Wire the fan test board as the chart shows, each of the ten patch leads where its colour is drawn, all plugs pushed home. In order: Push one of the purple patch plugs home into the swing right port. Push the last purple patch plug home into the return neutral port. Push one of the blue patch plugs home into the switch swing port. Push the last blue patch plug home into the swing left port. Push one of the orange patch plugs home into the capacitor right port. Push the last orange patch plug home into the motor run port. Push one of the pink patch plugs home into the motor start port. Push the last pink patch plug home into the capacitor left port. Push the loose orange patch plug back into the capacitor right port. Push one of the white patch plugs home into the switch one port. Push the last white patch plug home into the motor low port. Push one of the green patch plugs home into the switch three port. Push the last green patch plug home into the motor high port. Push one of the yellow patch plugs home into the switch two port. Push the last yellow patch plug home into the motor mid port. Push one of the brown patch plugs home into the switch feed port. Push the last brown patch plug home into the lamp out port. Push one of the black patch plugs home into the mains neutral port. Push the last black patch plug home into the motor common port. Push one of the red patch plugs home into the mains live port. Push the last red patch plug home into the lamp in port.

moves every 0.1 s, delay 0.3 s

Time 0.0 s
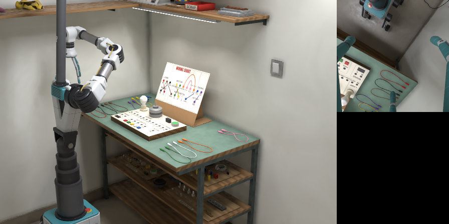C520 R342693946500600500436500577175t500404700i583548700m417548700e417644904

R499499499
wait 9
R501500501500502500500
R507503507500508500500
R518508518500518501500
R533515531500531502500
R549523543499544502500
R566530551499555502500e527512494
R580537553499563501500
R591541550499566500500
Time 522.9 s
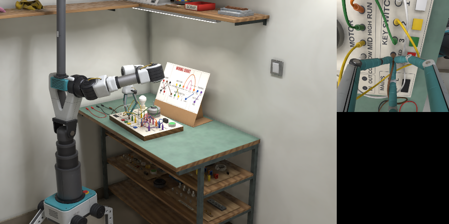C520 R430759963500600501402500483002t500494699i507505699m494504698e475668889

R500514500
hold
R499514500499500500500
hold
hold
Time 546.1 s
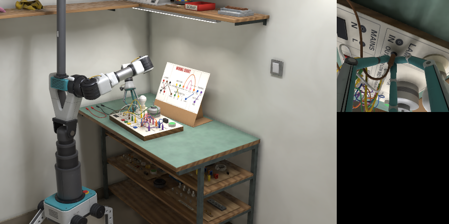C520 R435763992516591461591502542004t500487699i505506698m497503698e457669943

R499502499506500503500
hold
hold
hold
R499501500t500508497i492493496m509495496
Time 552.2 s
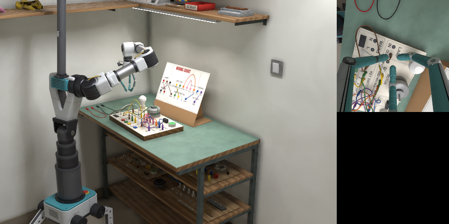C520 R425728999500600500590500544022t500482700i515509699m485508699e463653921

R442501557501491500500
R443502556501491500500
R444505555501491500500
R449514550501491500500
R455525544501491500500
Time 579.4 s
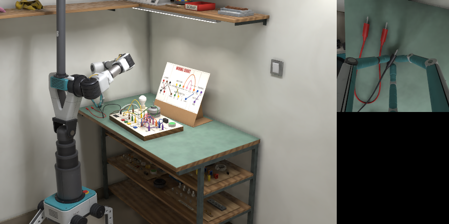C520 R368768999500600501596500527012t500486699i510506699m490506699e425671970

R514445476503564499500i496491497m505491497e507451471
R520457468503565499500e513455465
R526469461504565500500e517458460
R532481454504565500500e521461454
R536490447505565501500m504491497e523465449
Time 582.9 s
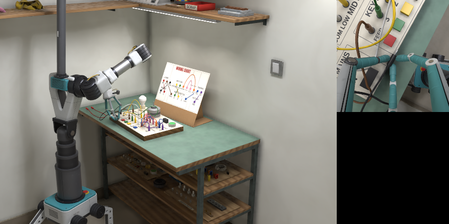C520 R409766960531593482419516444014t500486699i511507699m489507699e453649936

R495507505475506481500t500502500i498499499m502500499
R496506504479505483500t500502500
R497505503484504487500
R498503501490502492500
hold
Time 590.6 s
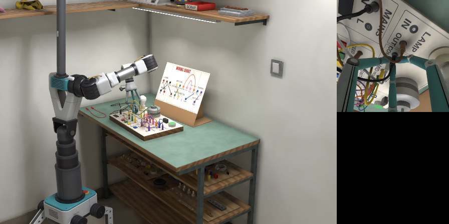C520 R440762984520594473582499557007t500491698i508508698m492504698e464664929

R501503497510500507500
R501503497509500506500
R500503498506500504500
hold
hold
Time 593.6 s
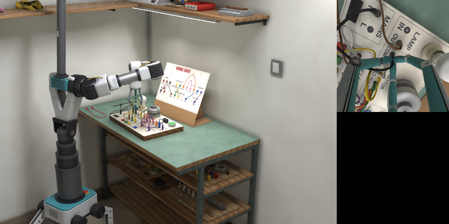C520 R440757985500600500583500556002t500492700i506504700m494503700e474668904

R501515499
R501514499
R501514499
hold
hold
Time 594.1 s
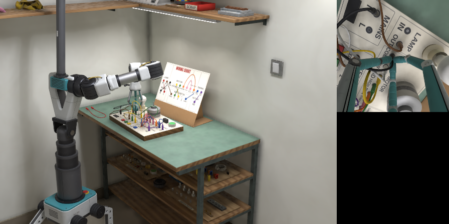C520 R440759985500600500583500556001t500492699i505504700m494503699e474668905

R500511499
R500508499t500509497i490493496m511494497
R500503499m510494497
R500497499i491494497
R500493499t500505498i495496498m505497498
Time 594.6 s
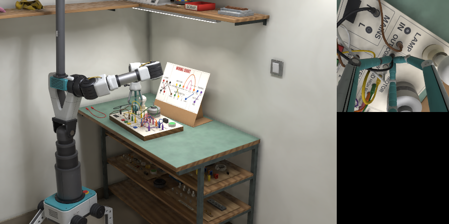C520 R440759985500600500583500556001t500491700i505504699m494503699e474668905

R500487500t500497499i503501499m497502499
R499479502t500492500i509504500m491506501
R498469503t500492500i510505500m490506501
R497461504i507504501e497485496
R498454505t500499500m498501500e495481497
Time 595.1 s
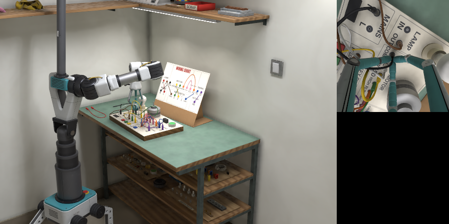C520 R440757985500600500583500556005t500489699i507504699m493503698e474668904

R498447504e494479496
R498445503e494480496
R499452501e495484496
R499464500
R499479500500500500500
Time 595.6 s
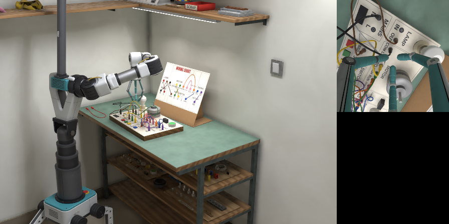C520 R440739987500600500583500556022t500482699i515509700m485509700e472661904

hold
hold
R498499500
hold
R497499500
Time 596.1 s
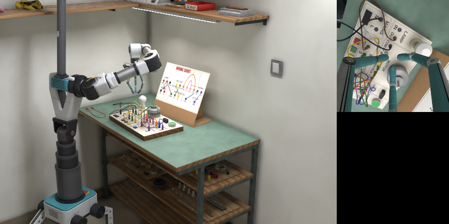C520 R440727987500600500583500556022t500482699i515509700m485509700e470656903

R492500503
R485500508
R474500516
R463500523e489493532
R450500531e484491542
R440500536501500500500e478489549
R434501540e473491555
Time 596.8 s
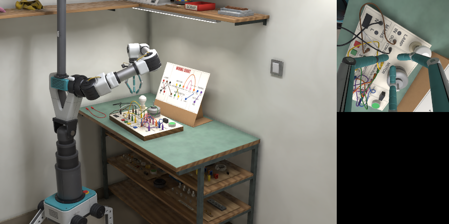C520 R436727989500600500583500556022t500483699i515509700m485509700e469655906

R431501541502501500500e468491556
R431501542e465494556
R430500542502501500500e461495554
R430500542502501501500e458499553
R431501542e454500551
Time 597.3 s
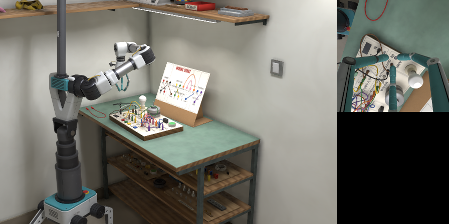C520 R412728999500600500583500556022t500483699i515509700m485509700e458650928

R432503541502501500500
R434506540502501500500
R439514536
R446524532502501501500
R456538526
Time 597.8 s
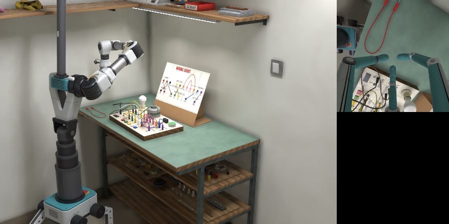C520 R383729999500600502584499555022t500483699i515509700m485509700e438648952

R465548521503500500500e474525525
R474553515502500500500e480527521
R482550511e486524516
R488539507e489522512
R492528504e494518509
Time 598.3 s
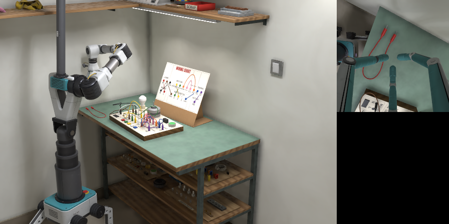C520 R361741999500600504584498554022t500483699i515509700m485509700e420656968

R495515502e497510504
R497507500e499507503
hold
hold
hold
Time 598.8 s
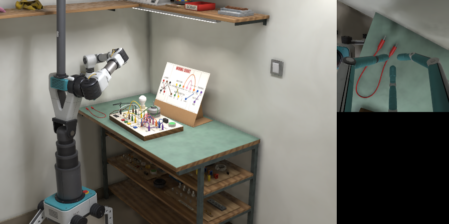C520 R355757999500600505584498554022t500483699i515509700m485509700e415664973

R500506500
R500515500
R501527501
R501535502501501500500
R501535502
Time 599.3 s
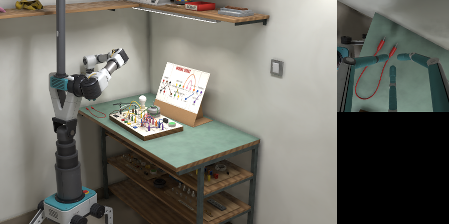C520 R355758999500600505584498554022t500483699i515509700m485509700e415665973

R500530501
R499519500
R499512500
hold
hold
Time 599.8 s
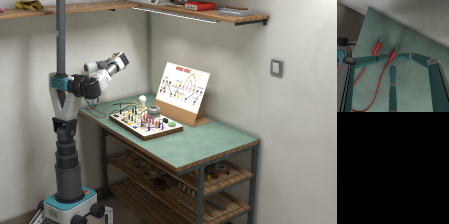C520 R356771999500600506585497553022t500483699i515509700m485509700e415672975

hold
Rt500505500i495497500m504498500
hold
Rt500505500i495497500
Rt500499500i499499499m504498500
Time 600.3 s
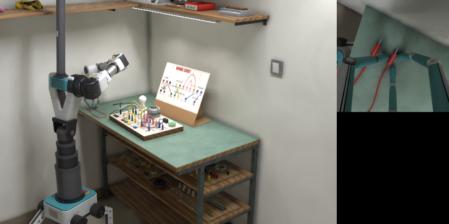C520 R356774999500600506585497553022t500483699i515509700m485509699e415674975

Rt500501500i498498499m501500500
Rt500505498i493495497m505497498
Rt500507498i492495497m507496497
hold
Ri496496498
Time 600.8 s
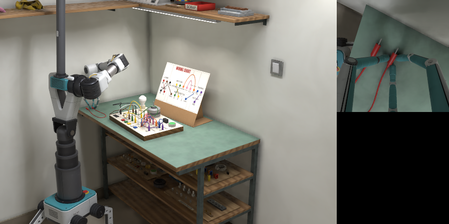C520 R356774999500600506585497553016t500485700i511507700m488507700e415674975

Ri497496499m505496498
hold
hold
R499499500t500510497i494493497m508492497
R500497499t500511497i493492497m509492497
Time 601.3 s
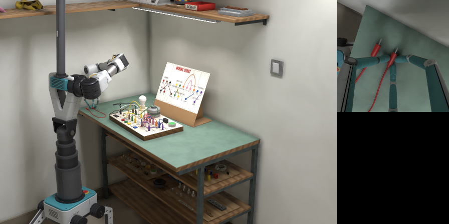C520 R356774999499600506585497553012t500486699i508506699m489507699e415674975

R504492499500502500500
R508486497500506500500t500507498i497494499m504494498
R514478496500514500500
R519472493500522500500t500508497m504493497e512476489
R525467490500534501500t500509497i497495498
R529465486501543501500
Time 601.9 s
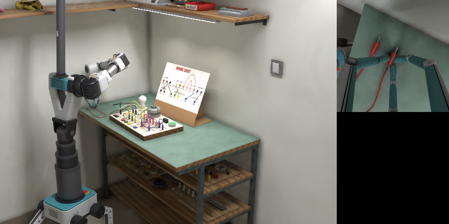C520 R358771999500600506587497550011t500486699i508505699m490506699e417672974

R530466481501552501500
R530469476501557501500
R529473471501559501500i497494498m505492497
R528476467502560502500t500511497i495493498m506491497e517463470
R526479463503560502500t500511496i494492497m507491496
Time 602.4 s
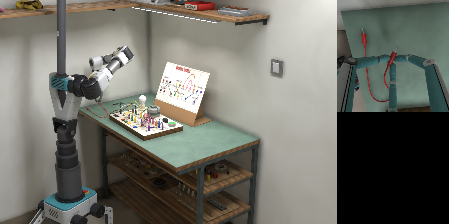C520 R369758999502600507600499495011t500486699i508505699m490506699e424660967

R522483460503560502500i495492497
R518488457503560502500
R514492455503560502500e504465468
R509495453504560502500e497463469
R506498450504560502500e491462469
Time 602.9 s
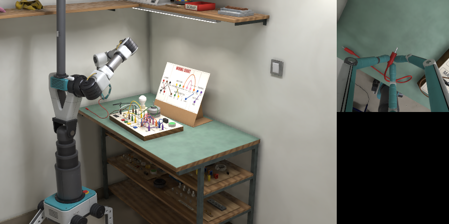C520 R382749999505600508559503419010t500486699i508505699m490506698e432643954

R505501449504560502500e495470471
R507504449505560502500i496493498m506490497e506483473
R509507450505556502500e515492475
R512510449505550502500e524501475
R517513448503540502500e533510475
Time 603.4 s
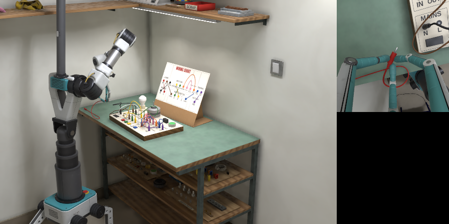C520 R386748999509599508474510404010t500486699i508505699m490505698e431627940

R522516448503530502500e540518472
R528517449501519501500e551529467
R532518450501510500500t500508498i499495499m504495498e557541461
R532516457e554544459
R530513465e546541458
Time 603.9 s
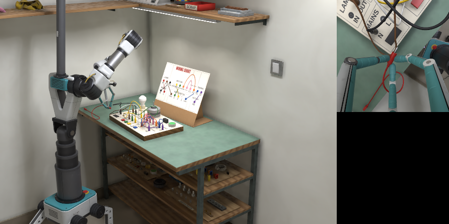C520 R394753977511599509422514439010t500486699i508505699m490505699e441628928

R524509475499501499500t500510497m504494498e534534465
R516505482t500508498i492496497m507496498e523525473
R508503491e512513485
hold
R499500499
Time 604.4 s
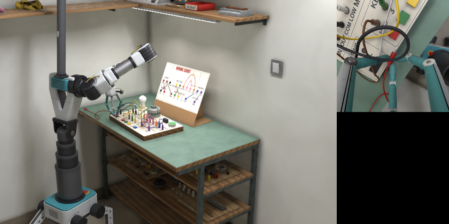C520 R408760961511599509419514444011t500486699i509505699m490506699e462644911

hold
hold
R498503500498503498500
R497507501497506497500
R495512502495509496500
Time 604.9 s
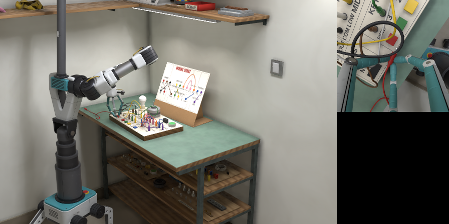C520 R409760960511599508419514444009t500486699i506505699m491507699e464647909

R495513503496509496500
R496511501497507497500i496495498
R498507500m505496498
hold
Ri495495498m506495498
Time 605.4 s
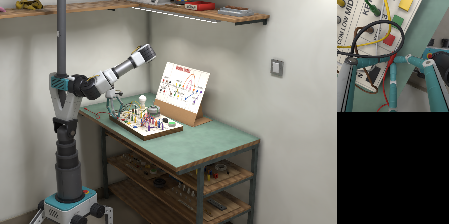C520 R409764960516599502414515451009t500486699i506505699m491507699e461646918

Rt500509497i494495497m507494497
Ri493494497m508494497
Rt500510497
R499500500499500499500t500509497i494494497m507494497
R498500501496501496500t500507498i496495498m505495498
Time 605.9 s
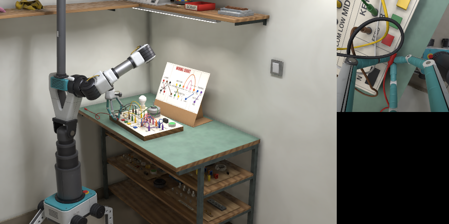C520 R408765960517599500413515453009t500486699i505506699m491507699e460647921

R497501503491502493500t500506499i498496499m503496499
R496502505484503488500t500505499i499497499
R495503506479504484500t500505499m502497499
R494504507476505481500t500504499i499497499m501497499
R494504507475505480500i500497500
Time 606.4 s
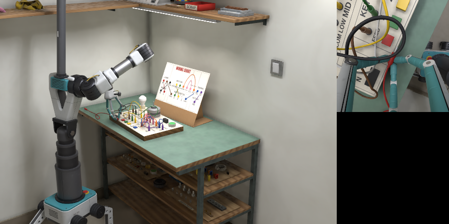C520 R408765960522597494413517453010t500486700i506506699m491507699e458646925

R494505507475505480500
R495506507474505480500e447529559
R495506506475506480500t500504499m499498500
R495506506475506480500i500498499
R496505504479505483500
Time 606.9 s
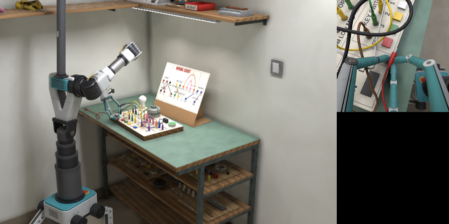C520 R408766961547577457416524452010t500486700i507506699m492507698e433653958

R497505503484504487500
R498502501491502492500
Ri499497500
hold
hold
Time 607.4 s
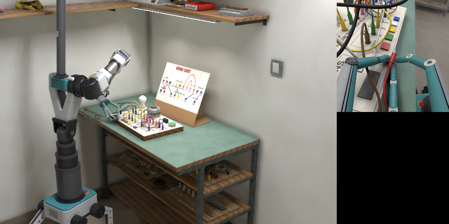C520 R408767961557550435418529450010t500486700i508507699m492506698e418665972

hold
hold
R499498500t500507497i493494497m505496498
R498496500500500501500t500513496i487490494m512492496
R496491500499499504500t500517493i481487490m518489492
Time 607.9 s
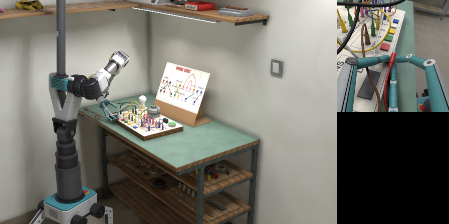C520 R408767961558548434419530450010t500487700i508507699m491506698e416667973

R493486501498497509500t500517494
R489479502497495516500i482486491m516489492
R486473503496492522500t500514495i485488493m513491494
R485467506496489530500t500511497i489490495m510493496
R486464508496486536500t500513496i486488494m512492495
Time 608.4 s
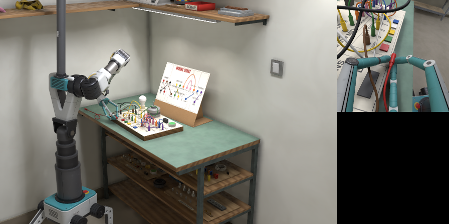C520 R406764961556550435418524448006t500489699i505507698m494505698e418666972

R490462512496484540500t500515495i484487493m514490494
R495461514497482542500t500517494i482486491m516489492
R500460516498480541500
R504461516500479541500
R510466515502478540500
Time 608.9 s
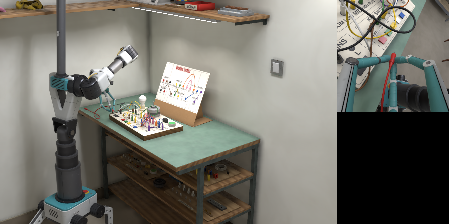C520 R400751965538570440428482433006t500488699i505507699m494505698e432657962

R516472515504477539500
R524479514507476538500e542520457
R530485513509475538500e540524456
R535492513511475537500
R538499513513475536500t500512496i489490494m510493495
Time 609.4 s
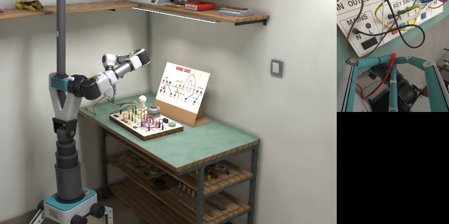C520 R402738973508586449475452416006t500488699i505507699m494505698e452659944

R536508511514475534500
R531516509515476532500
R522526506514480528500t500512496
R515535504513484522500
R508540503509488515500
